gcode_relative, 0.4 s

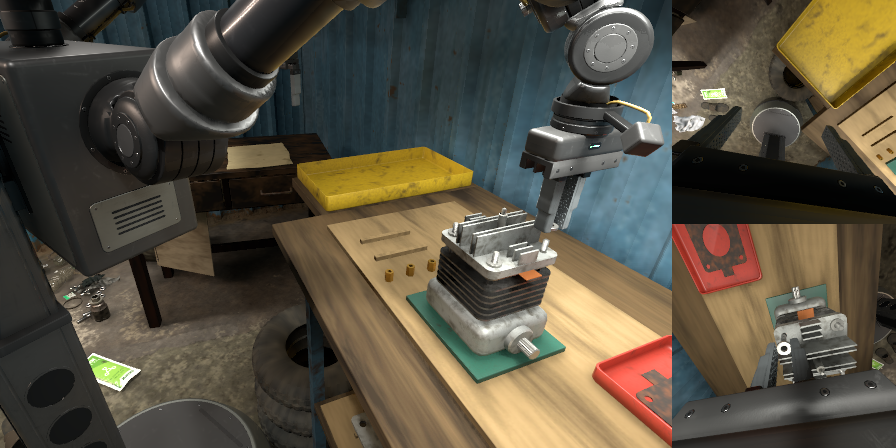R 357 -641 1055, 0 0 -100, -85 52 0, 18. L 551 48 1102, 0 0 -100, 0 -100 0, 110. Camera -173 -690 1297, 70 53 -48, 61 -79 0

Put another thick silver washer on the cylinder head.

T1 G91 G1 X-0.7 Y-1.0 Z-5.1 A0.0 B0.0 C0.0 S0.3
